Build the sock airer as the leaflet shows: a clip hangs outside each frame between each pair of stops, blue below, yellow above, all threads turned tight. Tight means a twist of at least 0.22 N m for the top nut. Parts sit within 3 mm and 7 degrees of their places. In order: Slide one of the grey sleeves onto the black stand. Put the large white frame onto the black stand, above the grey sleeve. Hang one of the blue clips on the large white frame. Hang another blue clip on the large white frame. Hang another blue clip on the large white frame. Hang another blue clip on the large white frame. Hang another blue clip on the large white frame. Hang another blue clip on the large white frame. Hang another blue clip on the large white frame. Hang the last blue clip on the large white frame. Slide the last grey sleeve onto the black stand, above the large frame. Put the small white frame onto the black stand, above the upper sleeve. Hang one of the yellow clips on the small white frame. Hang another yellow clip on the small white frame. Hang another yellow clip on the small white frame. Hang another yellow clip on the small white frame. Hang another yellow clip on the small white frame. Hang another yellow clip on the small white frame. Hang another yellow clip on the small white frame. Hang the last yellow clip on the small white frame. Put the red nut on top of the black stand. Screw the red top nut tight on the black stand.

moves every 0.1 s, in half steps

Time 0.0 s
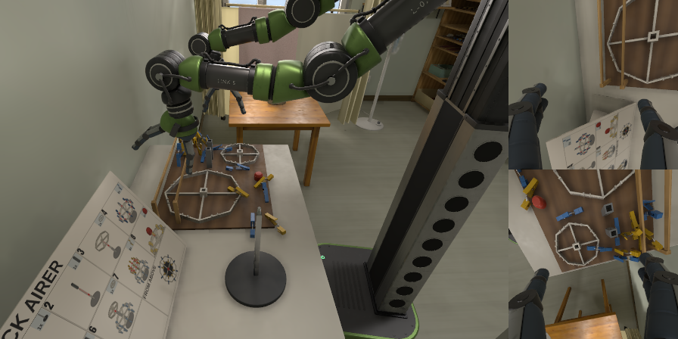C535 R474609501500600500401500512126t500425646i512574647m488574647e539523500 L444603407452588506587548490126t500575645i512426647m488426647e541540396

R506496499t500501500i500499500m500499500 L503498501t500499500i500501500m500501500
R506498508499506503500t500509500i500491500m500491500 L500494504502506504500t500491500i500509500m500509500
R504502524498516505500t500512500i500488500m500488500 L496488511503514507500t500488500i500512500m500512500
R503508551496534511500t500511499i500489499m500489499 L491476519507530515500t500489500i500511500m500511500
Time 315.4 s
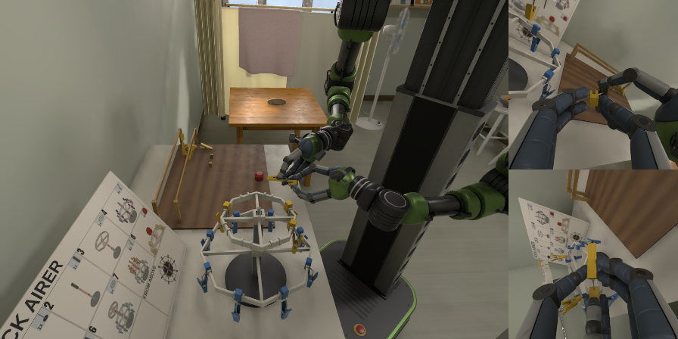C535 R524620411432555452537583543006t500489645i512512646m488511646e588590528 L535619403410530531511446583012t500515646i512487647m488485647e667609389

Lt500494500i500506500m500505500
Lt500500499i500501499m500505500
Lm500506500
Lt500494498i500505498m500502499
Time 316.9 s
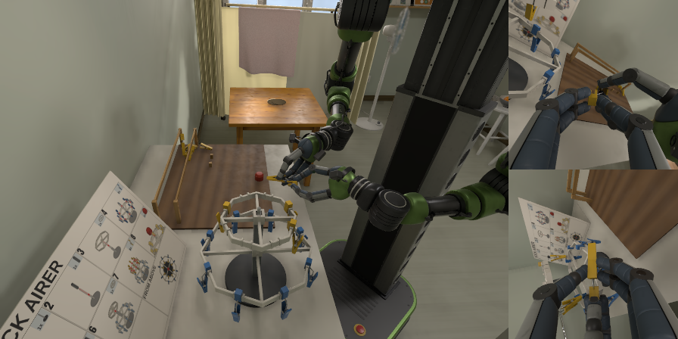C535 R524620411432555452537583543008t500488646i512513646m488512647e588590528 L535619403410530531511446583006t500512646i512488648m488489646e667609389

Rt500496499i500504499m500504499
Rt500491500i500509500m500508500
Rt500492500
Ri500506501m500506500
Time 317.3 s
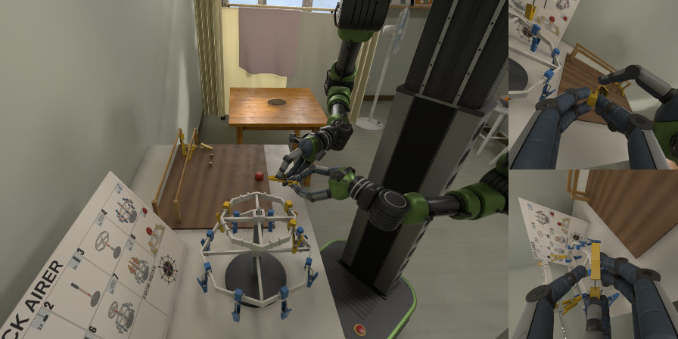C535 R524620411432555452537583543023t500480645i512520646m488519646e588590528 L535619403410530531511446583004t500511646i512488648m488491646e667609389

Rt500497500i500502500m500503500
hold
R505496502
R511490506
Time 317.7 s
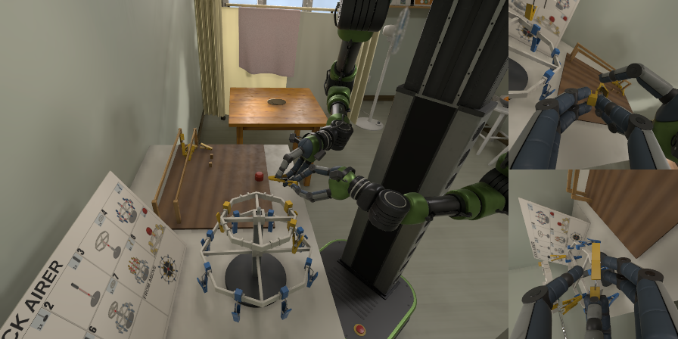C535 R525620411432555452537583543028t500477645i512522646m488522646e588590528 L535619403410530531511446583004t500511645i512488648m488491646e667609389

R520482515500502500500
R528474527500506500500
R519472542500516496500 L493494494495498504500
R495478557498530490500 L481482482487494510500
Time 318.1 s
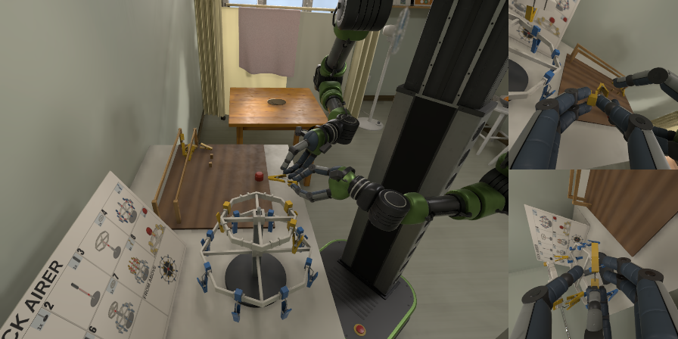C535 R528615416430556455540582540028t500477645i512522646m488522646e576587533 L534618402409529530511447584004t500511645i512488648m488491646e667609389

R466488570497548484500 L461462463476488520500
R446498579495560480500 L443438442461482531500m500501500
R434504582494568476500 L433418429452478539500
R427508587492570477500 L430406426444478545500
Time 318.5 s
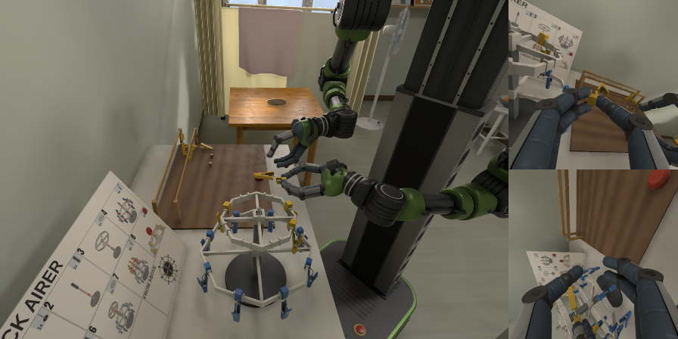C535 R519615430426564478561577520028t500477645i512522646m488522646e581587532 L524608392402517515509470595004t500511645i512488648m488491646e661611388

R426510588491572475500 L435400433442478546500
R424512589489572476500 L441398443439480545500
R421514588489572476500 L448396453438482543500
R420516591488570477500 L452394462436484542500
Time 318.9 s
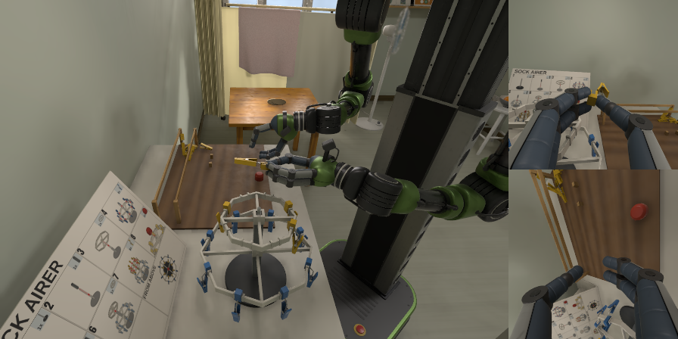C535 R505618446433574504573567486028t500477645i512522646m488522646e603594516 L514589382400492502501508600004t500511645i512488648m488491646e651612386

R418520592487570475500 L458392471435484540500
R417522594485570476500 L462394480435484540500
R415526595482568475500 L466396489434486538500t500494498i500510496
R414528598480568476500 L471396498433488537500
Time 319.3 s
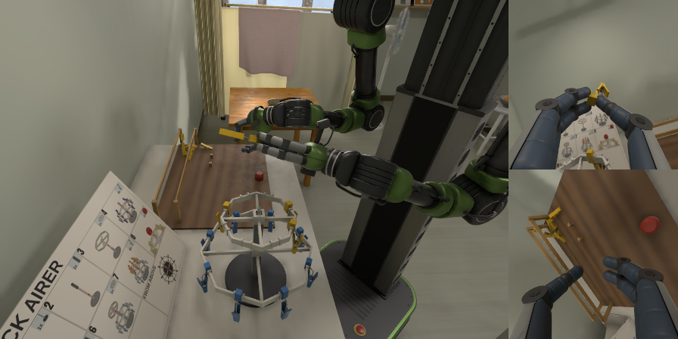C535 R492623463450584520569553450028t500477645i512522646m488522646e605605489 L507570379405469501486544589004t500511645i512488648m488491646e641612383

R413530600479568477500 L476400504432488535500
R412532603479568477500 L479404512432488535500
R411536606477568478500 L480408520431488533500
R410540608474568481500 L483410525429488532500
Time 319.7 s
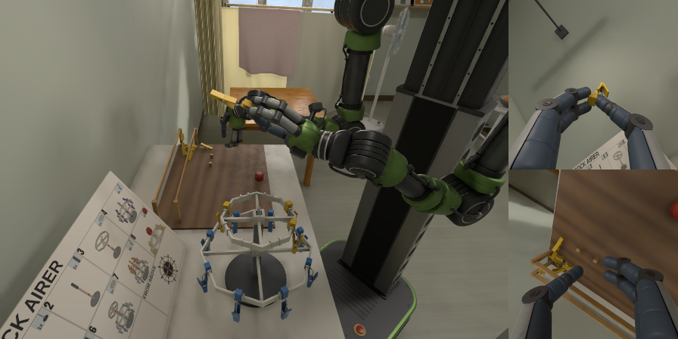C535 R477629480472593523549535420028t500477645i512522646m488522646e584611471 L503553381413452511468572562004t500511646i512488648m488491646e631611381

R410544608472568482500 L484416529428488530500
R411548610470566483500 L485422531430488529500
R411550610468564483500 L484428533429488527500
R413552609467562486500 L483434536428488526500
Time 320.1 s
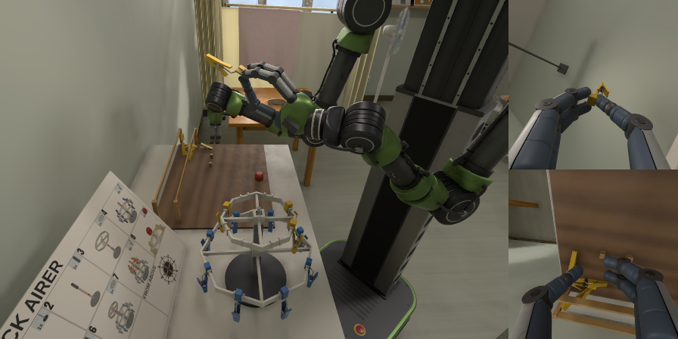C535 R461639499490599512516514402028t500477645i512522646m488522646e556610469 L499540387421446528451584525004t500511646i512488647m488491646e621608380

R425546597472554491500 L483442536427486522500
R442536576478540495500 L482448534426486520500
R465524549486526498500 L482454532427486518500t500493498i500511496m500502499
L481460526425484514500t500492497m500503499
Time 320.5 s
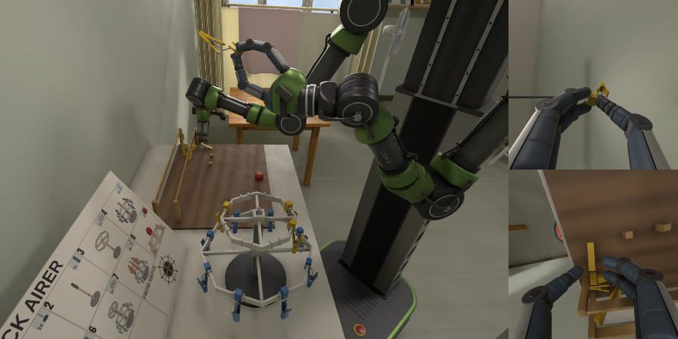C535 R452645511496600501494501400028t500477645i512522646m488522646e537604476 L496532392424451543442581488004t500511646i512488647m488491646e611605379

R497502508 L478468523426484511500i500512495
L474476516424482508500t500491496
L470486511426482502500
L467494504425480499500i500511496
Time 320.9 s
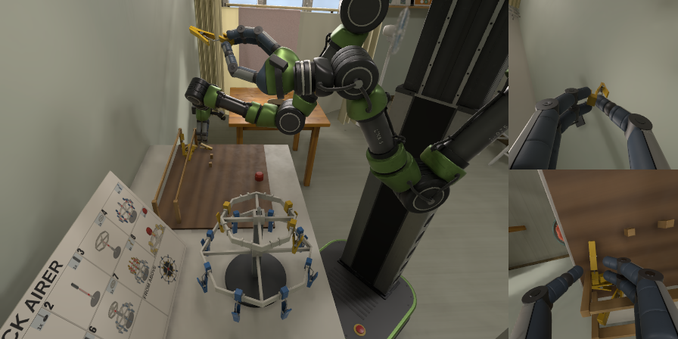C535 R451645512496600501492500400028t500477645i512522646m488522646e536603477 L491528396421469553441563449003t500510645i512488647m488492646e601600380

L465504496426480492500
L466512487426480487500
L468522473428480482500
L468532464430480477500
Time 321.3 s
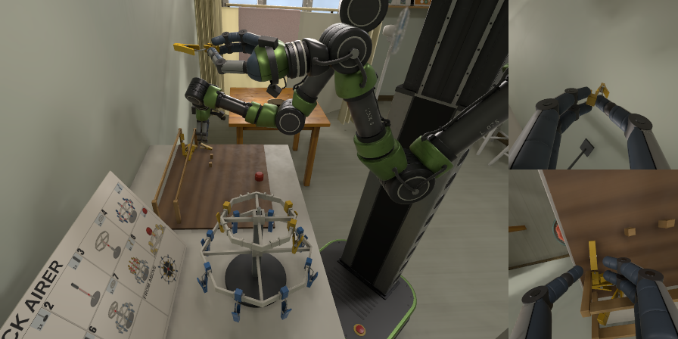C535 R451646512496600501492500400028t500477645i512522646m488522646e536603477 L484531394414499551452536420003t500510645i512488648m488492646e592595382

L472544451433480469500
L474554442434480461500
L482564431438482455500
L488574424442484449500
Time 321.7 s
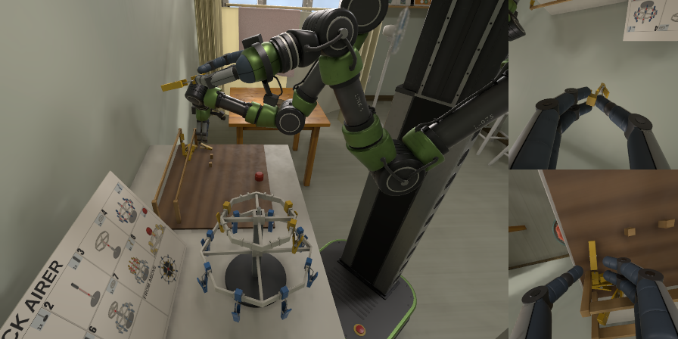C535 R451645512496600501492500400028t500477645i512522646m488522646e536603477 L479541384413535535467509406003t500510645i512488648m488492646e585589383

L498584418449488444500
L507592409455490439500
L518600404461492437500
L528602402466492434500t500493497i500512495
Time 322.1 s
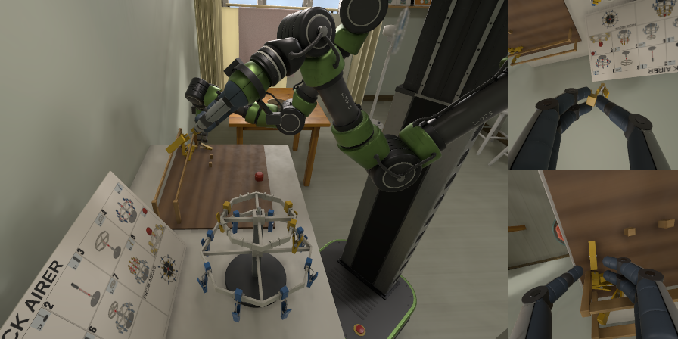C535 R451645512496600501492500400028t500477645i512522646m488522646e536603477 L479558369430570514473492404003t500510645i512488648m488492646e580585381

L540604403471494432500
L549604404478496431500
L559604406485500432500
L566602407490500434500
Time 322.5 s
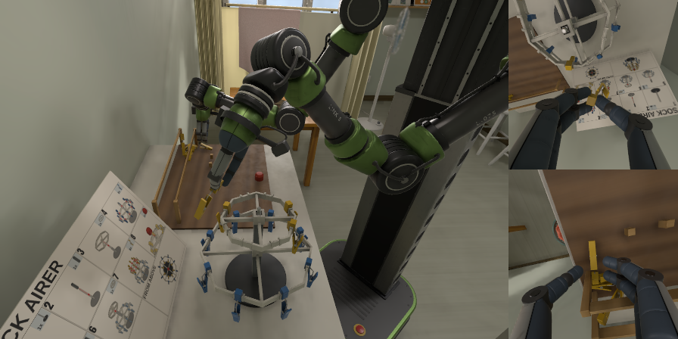C535 R451646512496600501492500400028t500477645i512522646m488522646e536603477 L489580349469595501470491405003t500510645i512488648m488492646e578583376

L566594418494502439500
L562588437499500448500
L549570463501500462500
L532552488t500495499i500510496m500499500
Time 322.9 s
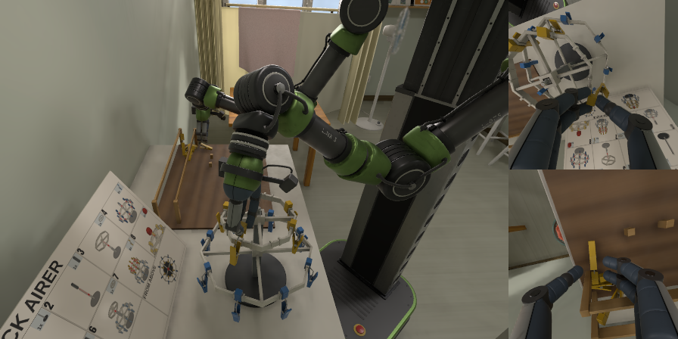C535 R451645512496600501492500400028t500477645i512522646m488522646e536603477 L499595339498600500468499405003t500510645i512488648m488492646e579582371

L518528501
L509512505i500511495
hold
hold
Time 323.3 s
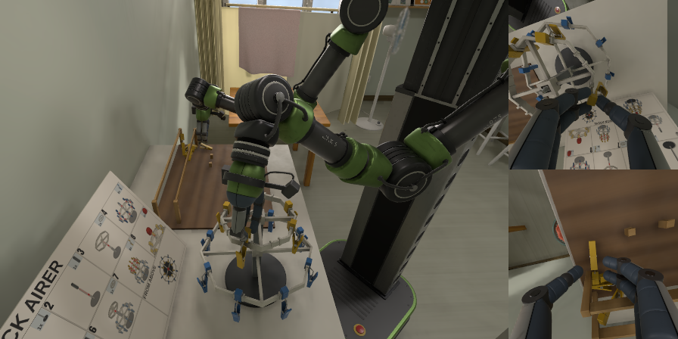C535 R451645512496600501492500400028t500477645i512522646m488522646e536603477 L500597340499600500468499405004t500511646i512489647m488491646e580584371

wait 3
R504496498 L504498500
hold
R504496498
hold
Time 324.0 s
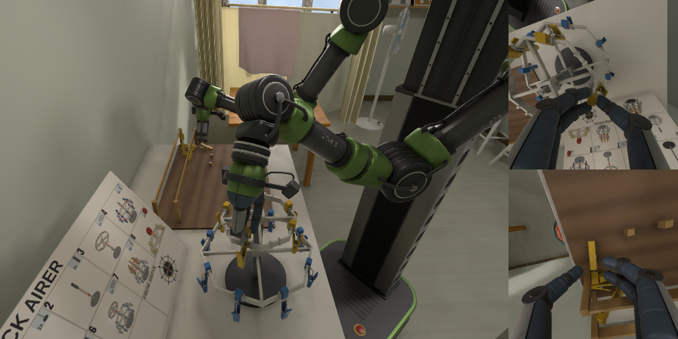C535 R451645512496600501492500400028t500477645i512522646m488522646e536603477 L500597340499600500468499405004t500511646i512489647m488491646e580584371

hold
R504504500 L504498500499492498500
R504514500498500501500 L504498500499482498500
R505530502 L504500500501472497500
R503542503 L504504500501468497500
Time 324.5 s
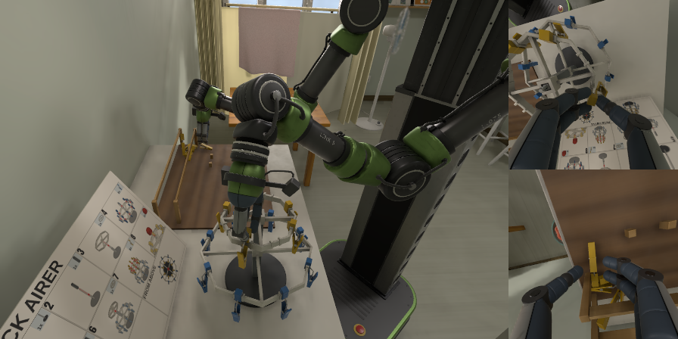C535 R451648512495600500492500400028t500477645i512522646m488522646e537604477 L500597340500600500477500403004t500511646i512489647m488491646e579583372

R503546501 L503508501502476499500
R502540499 L503514501500486500500
R502528499 L503518501
R502516499500500500500 L505520502
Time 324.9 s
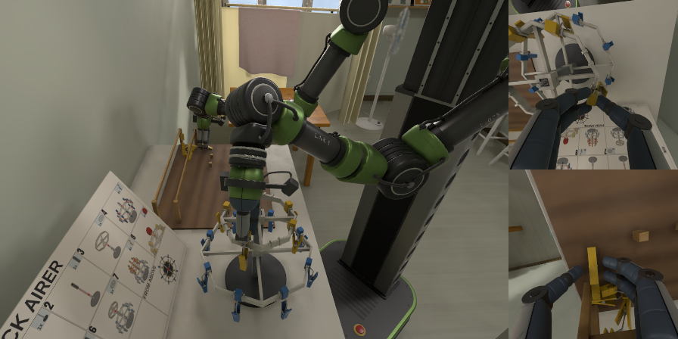C535 R451655512495600500492499400028t500477645i512522646m488522646e537604477 L500600340501600500488500401004t500511646i512489647m488491646e578582372

L504518500
L503514501t500493497i500509496
hold
hold
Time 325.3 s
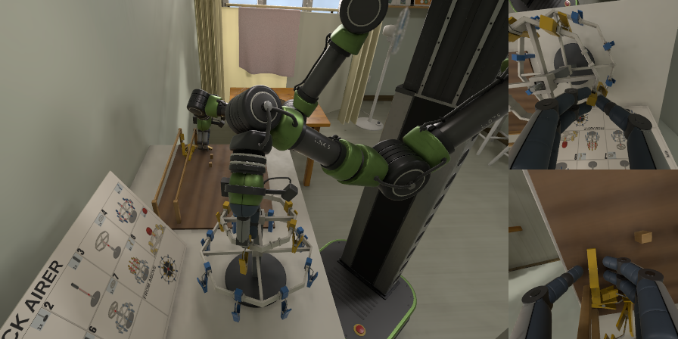C535 R451656512496600500492499400028t500477645i512522646m488522646e537604477 L500602340501600500488500401004t500511646i512488647m488491646e579583372

L504500500
R504498500
hold
hold
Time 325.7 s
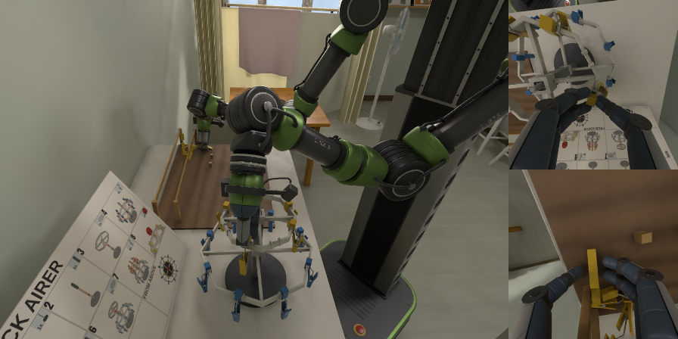C535 R452656512496600500492499400028t500477645i512522646m488522646e537604477 L500603340501600500488500401004t500511646i512488647m488491646e579583372

R502498499
hold
hold
hold
hold
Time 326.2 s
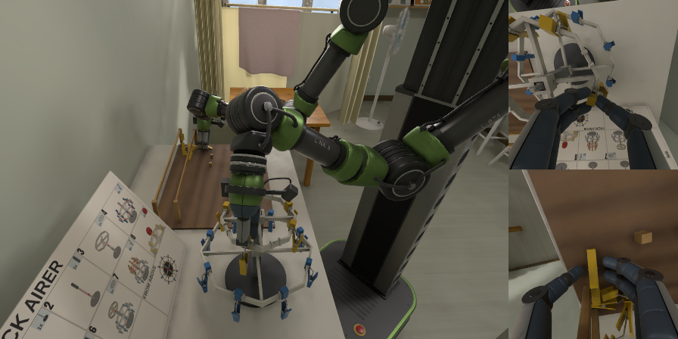C535 R451656512496600500492499400028t500477645i512522646m488522646e537604477 L500603340501600500488500401004t500511646i512488647m488491646e579583372

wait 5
Rt500502500i500499500m500498500 Lt500495498i500509497
Rt500505500i500496500m500496500 Lt500498499i500504499
Rm500496500 Lt500501500i500499500
Rt500505500i500496500m500496500 Lt500502500i500498500m500498500
Rt500505500i500496500m500496500 Lt500503500i500497500m500496500
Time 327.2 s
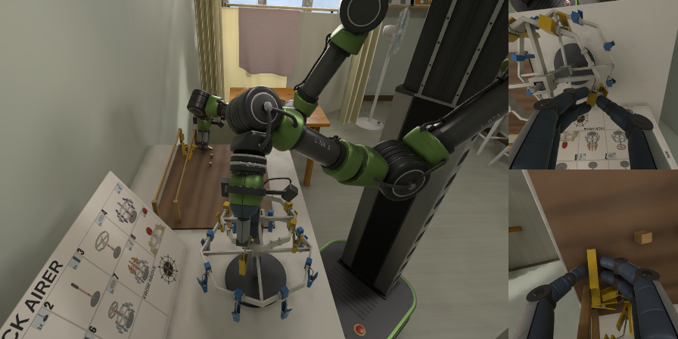C535 R451656512496600500492499400018t500483645i512518646m488517646e537604477 L501603340501600500488500401007t500513646i512486648m488490646e579583372

Rt500505500m500496500 Lt500504500i500496500m500495500
Rt500505500i500496500m500495500 Lt500510499i500491499m500489500
Rt500505500i500496500m500495500 Li500493499
Rt500505500m500495500 Lm500493501
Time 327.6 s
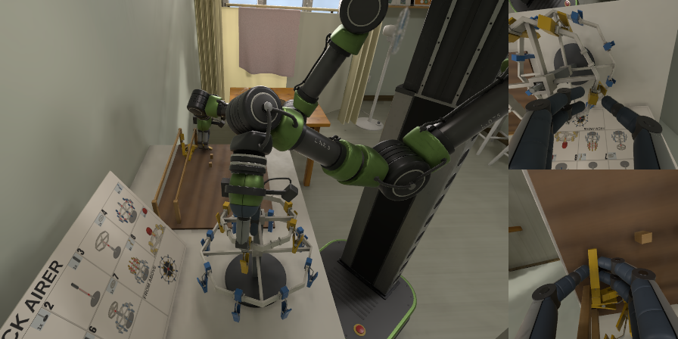C535 R451656512496600500492499400009t500488646i512514646m488513647e537604477 L501603340501600500488500401025t500522645i512479647m488480646e579583372

Rt500501500i500501500m500499500
Rt500503498i500498499m500497498
Rt500507496i500495498m500495497
Rt500508496i500494498m500493497
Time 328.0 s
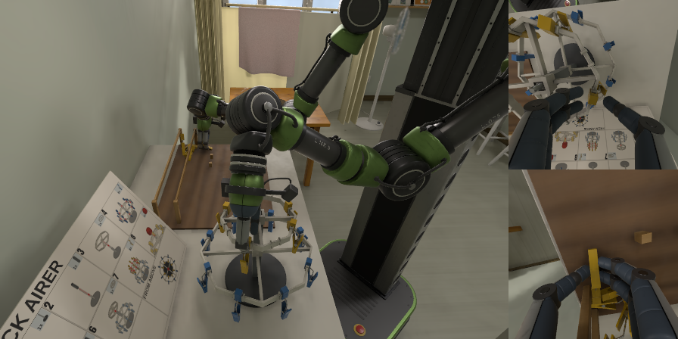C535 R451656512496600500492499400007t500489645i512514646m488512646e537604477 L501603340501600500488500401028t500523645i512478647m488478647e579583372

R503492501i500494498 L502490499
R504482500 L503478501
R508474494t500506498 L500462511503506501500
R514470487i500494498m500495498 L496452526508514503500
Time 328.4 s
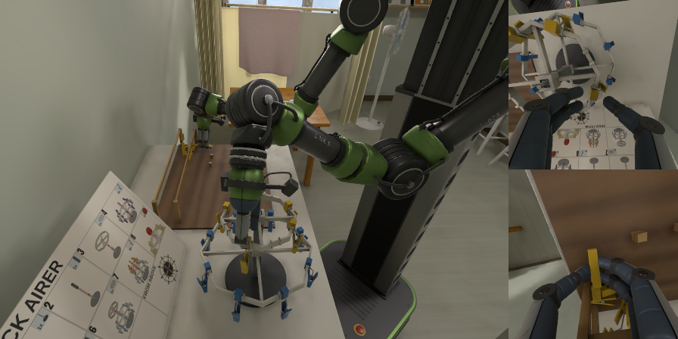C535 R452654511496600500492499400006t500490644i512514646m488511646e538604476 L500599341501600501486501401028t500523645i512478647m488478647e579583372

R524476476 L487454554516528506500
R534484467 L481464581525542511500
R539488460 L476478603531552515500
R539486460 L472488613536558517500
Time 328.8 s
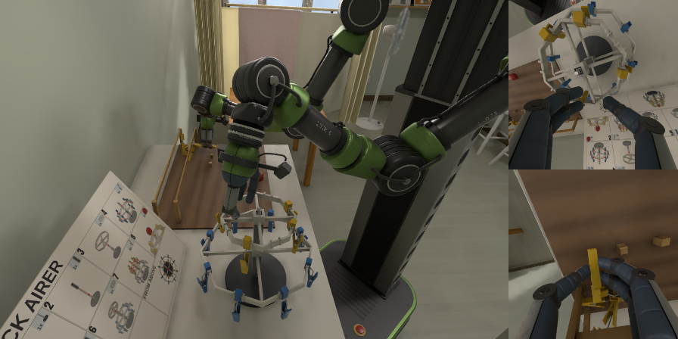C535 R456651507496600500492500400006t500489645i512514646m488511646e542606474 L497593353497599513466511407028t500523645i512478647m488478647e577582374

R529472472 L471500621539558520500
R519458483 L470508623541556523500
R509446487500500500500 L469518626545550526500
R510442482503500503500 L467524627548548529500
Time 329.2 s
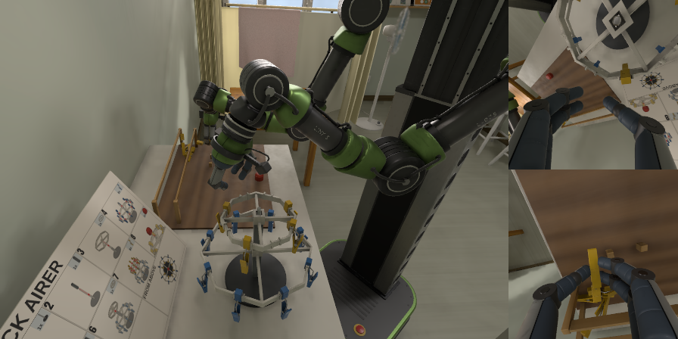C535 R460645503495600500492500400006t500489645i512514646m488511646e545607473 L491594375493593537435524428028t500523645i512477647m488478647e579584376

R518444457512494512500 L467534627551544530500
R532452424522488521500 L467540627552540532500
R546460387532482532500 L471548625553534529500
R555464368536476541500 L473554620553528529500
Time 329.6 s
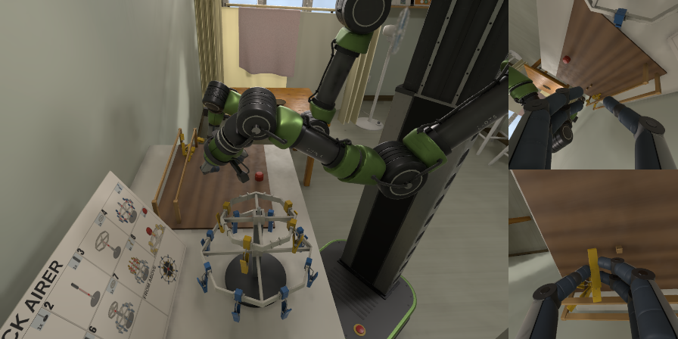C535 R465636489482597513499513401006t500490645i512514646m488511646e555610469 L484602400492574567414528458028t500523645i512477647m488478647e583588378

R557468358533470549500 L477550600544520524500
R559470357530464552500 L481542574535512519500
R558472360523458556500 L489526544
R557472363517454558500 L496514521511502506500
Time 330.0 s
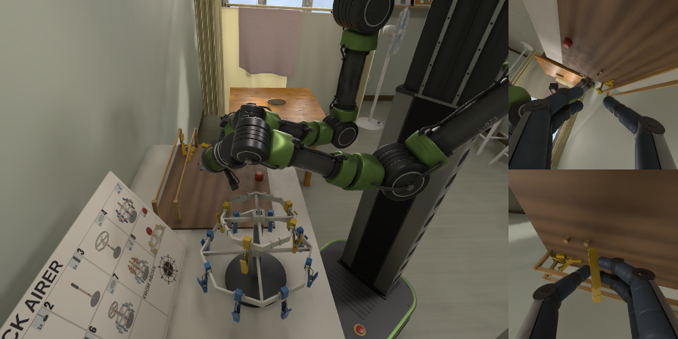C535 R474630464449583522512533406006t500490645i512514646m488511646e578612470 L481608413491559580408526471028t500523645i512477647m488478647e586590380

R555472368511450559500
R553474373506448557500i500493498
R551476379500444555500
R547478385496442550500 L502500499
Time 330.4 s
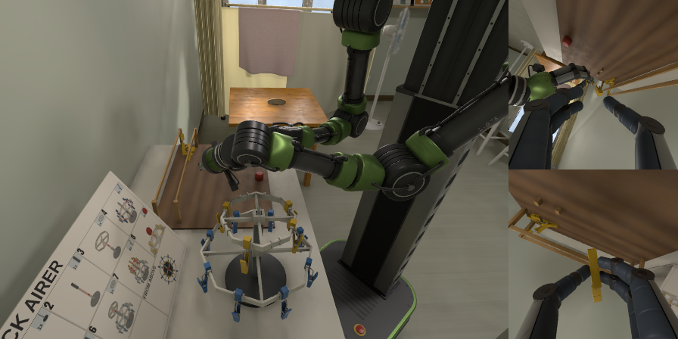C535 R482625442420560505527543414006t500489645i512514646m488511646e590609484 L481608413491558581408526471028t500523645i512477647m488478647e586590380

R540482403494448540500
R530486425496460530500
R519492454497474519500
hold
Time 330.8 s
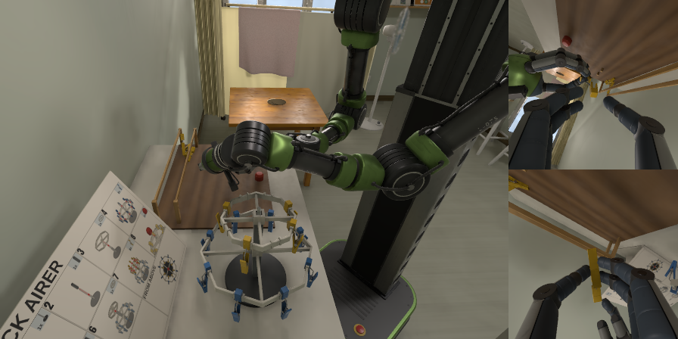C535 R486623430412546485538547420006t500489645i512514646m488511646e592607494 L480608413491558581408526471028t500523645i512477647m488478647e586590380

R505498491
R504500498498498501500
hold
hold
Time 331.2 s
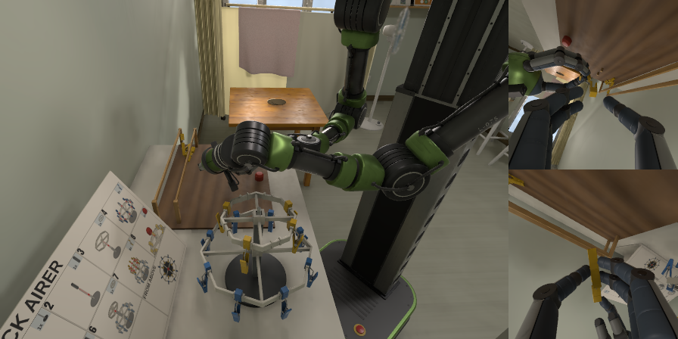C535 R486623429412545484539547420006t500489645i512514646m488511646e593606494 L480608413491558581408526471028t500523645i512477647m488478647e586590380

L502502504503504501500
L500508509506510504500
L498514516509514505500
L499516522510516507500
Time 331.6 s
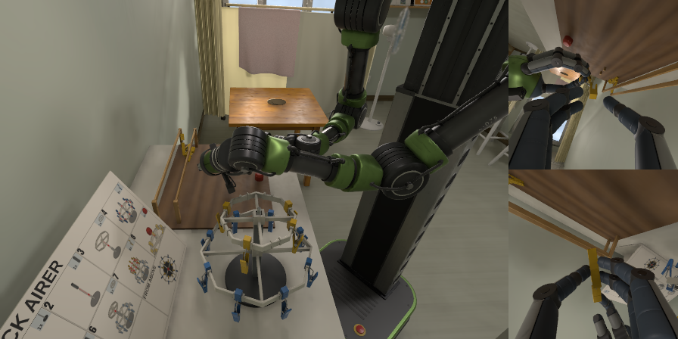C535 R486623429412545484539547420006t500489645i512514646m488511646e593606495 L480610415494556583406526476028t500523645i512477647m488478647e585589380

L500516524506514504500
L500514524503508503500
Ri500493497m500496499 L501510517
L503508512
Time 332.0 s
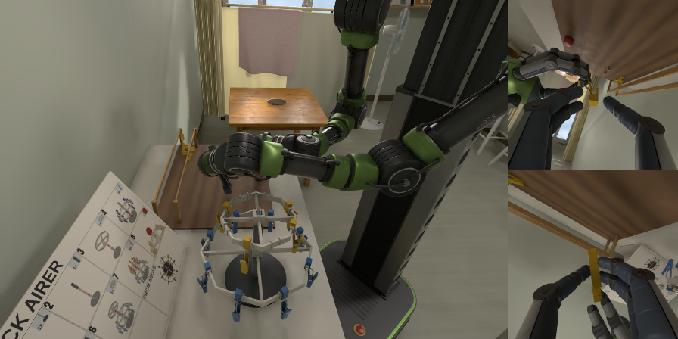C535 R486623430412545484539546420006t500489645i512514646m488512646e593606495 L480613419498553585405525483028t500523645i512478647m488478647e583588380

hold
L503500503
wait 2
Lt500496500i500505500m500505500
hold
